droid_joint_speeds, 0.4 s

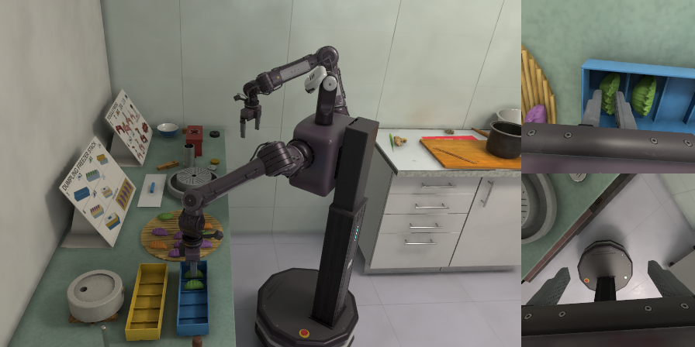R joints 162 7 -143 108 -31 58 -172, 439 -62 244, 0 0 -100, 0 -100 0, 110. L joints 30 126 -71 100 -51 25 119, 190 646 36, 0 0 -100, -64 77 0, 18. Torso joints 646. Base. Camera -536 1470 1055, 44 -75 -50, -84 -54 6

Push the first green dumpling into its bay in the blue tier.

[0.00, 0.00, 0.00, 0.00, 0.00, 0.00, 0.00, 0.00, 0.00, 0.00, 0.00, 0.01, 0.00, -0.01, 0.01, 0.85, 0.000, 0.000, 0.000, 0.000]
